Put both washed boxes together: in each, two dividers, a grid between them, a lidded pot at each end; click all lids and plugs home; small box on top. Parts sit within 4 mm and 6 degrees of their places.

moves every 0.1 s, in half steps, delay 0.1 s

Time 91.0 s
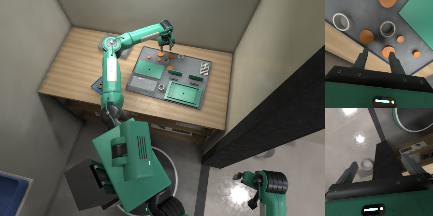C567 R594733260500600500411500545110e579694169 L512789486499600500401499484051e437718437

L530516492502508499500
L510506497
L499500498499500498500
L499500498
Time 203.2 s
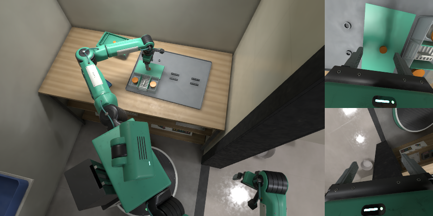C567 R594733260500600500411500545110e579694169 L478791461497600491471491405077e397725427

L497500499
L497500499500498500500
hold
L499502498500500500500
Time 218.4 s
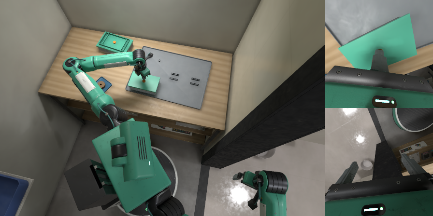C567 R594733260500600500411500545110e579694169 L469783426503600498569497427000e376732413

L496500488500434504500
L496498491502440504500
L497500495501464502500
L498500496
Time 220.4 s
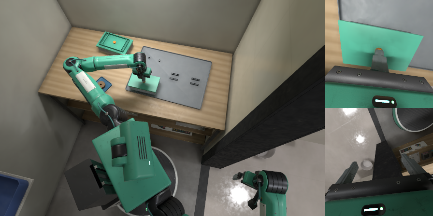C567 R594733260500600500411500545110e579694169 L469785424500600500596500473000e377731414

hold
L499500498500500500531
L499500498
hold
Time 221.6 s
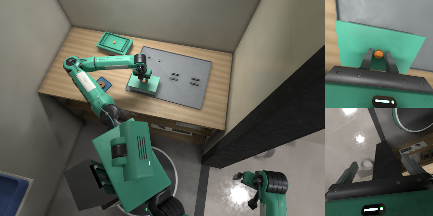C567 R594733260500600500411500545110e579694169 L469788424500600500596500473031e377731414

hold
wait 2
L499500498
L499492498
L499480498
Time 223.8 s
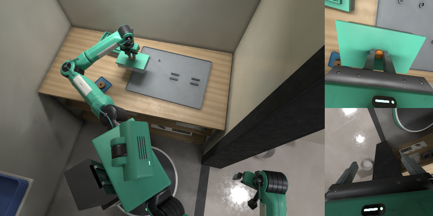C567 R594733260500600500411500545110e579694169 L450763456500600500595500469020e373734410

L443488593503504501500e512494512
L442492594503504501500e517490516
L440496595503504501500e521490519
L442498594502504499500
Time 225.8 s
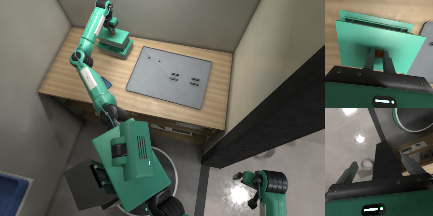C567 R594733260500600500411500545110e579694169 L412765507501600494593497462020e388726422

L495516503
L496510504
L496502504
L498500501504500500500
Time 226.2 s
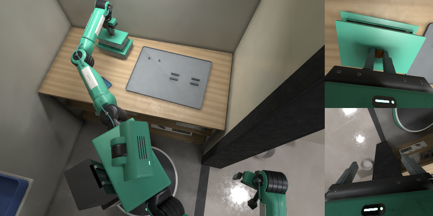C567 R594733260500600500411500545110e579694169 L411768509501600494593497463020e389726423

L500502496508500503500
L500504491510500502500
L500504491507500501500
L499504494504500500500
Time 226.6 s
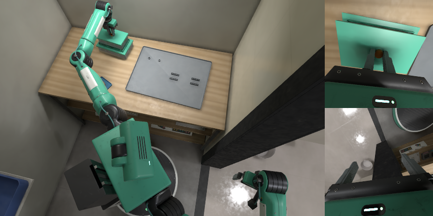C567 R594733260500600500411500545110e579694169 L411769508500600498593500462020e386727421

L500504496
hold
hold
L499502498500500500512
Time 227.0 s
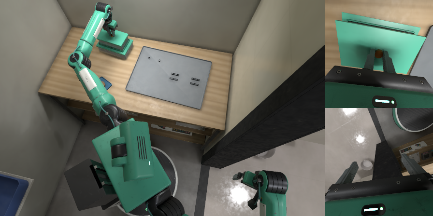C567 R594733260500600500411500545110e579694169 L411770508500600500593501462020e385727420

L499498498
L501480493
L503460483
L505450460e481512485
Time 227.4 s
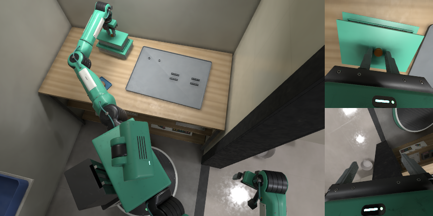C567 R594733260500600500411500545110e579694169 L412766506499600500593501462032e384727419

L508448436500500500540e468524476
L510450426500500500540e463522471
L511452423500500500527e466514472
L513456422497500499500e465500470
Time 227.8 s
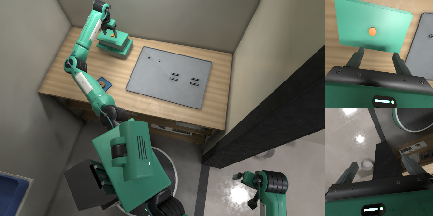C567 R594733260500600500411500545110e579694169 L414755492499600501593501462080e376732413

L512460425e468492471
L509470437e471488474
L508480454e479486481
L503492474e488490488
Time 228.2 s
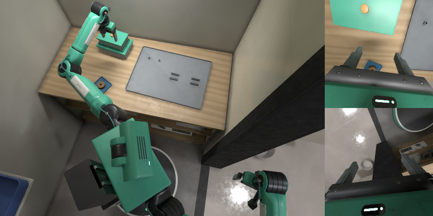C567 R594733260500600500411500545110e579694169 L416748479500600501593501462080e370730408

Le496494496
hold
hold
hold
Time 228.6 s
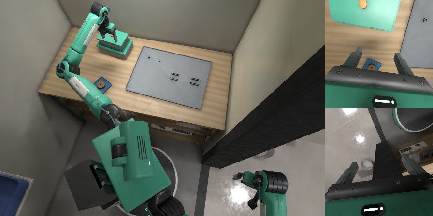C567 R594733260500600500411500545110e579694169 L416747478500600500593500462080e370729407

hold
hold
hold
hold
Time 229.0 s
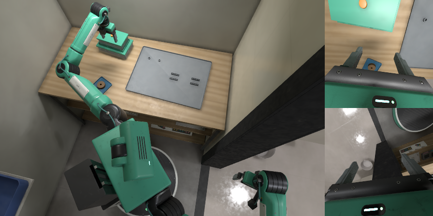C567 R594733260500600500411500545110e579694169 L416747478500600500593500462080e370729407

hold
hold
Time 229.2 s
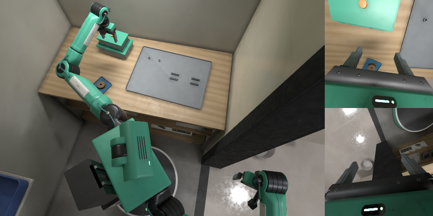C567 R594733260500600500411500545110e579694169 L416747478500600500593500462080e370729407

hold
hold
hold
hold
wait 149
done
